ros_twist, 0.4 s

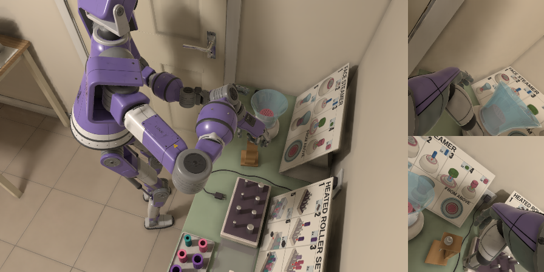R 422 -275 202, 0 0 -100, 80 -60 0, 70, tips 15 4 124, 24 89 125, 6 90 125, -10 41 66. L 462 -41 125, 70 -69 -21, -70 -71 0, 96, tips 15 22 118, 21 -117 118, 4 -117 119, -12 -117 116. Base. Camera 119 -864 1156, 12 56 -82, 97 -25 -2

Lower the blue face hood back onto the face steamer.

right_twist: {linear: {x: 0.000, y: 0.000, z: 0.000}, angular: {x: 0.00, y: 0.00, z: 0.00}}
right_gripper: {position: 0.070}
right_thumb: {thumb_x: 0.000, thumb_y: 0.000, thumb_z: 0.000}
right_index: {index_x: 0.000, index_y: 0.000, index_z: 0.000}
right_middle: {middle_x: 0.000, middle_y: 0.000, middle_z: 0.000}
right_ring: {ring_x: 0.000, ring_y: 0.000, ring_z: 0.000}
left_twist: {linear: {x: -0.030, y: 0.022, z: 0.005}, angular: {x: 0.00, y: 0.00, z: 0.00}}
left_gripper: {position: 0.096}
left_thumb: {thumb_x: 0.000, thumb_y: 0.000, thumb_z: 0.000}
left_index: {index_x: 0.000, index_y: 0.000, index_z: 0.000}
left_middle: {middle_x: 0.000, middle_y: 0.000, middle_z: 0.000}
left_ring: {ring_x: 0.000, ring_y: 0.000, ring_z: 0.000}
cmd_vel: {linear: {x: 0.000, y: 0.000}, angular: {z: 0.000}}
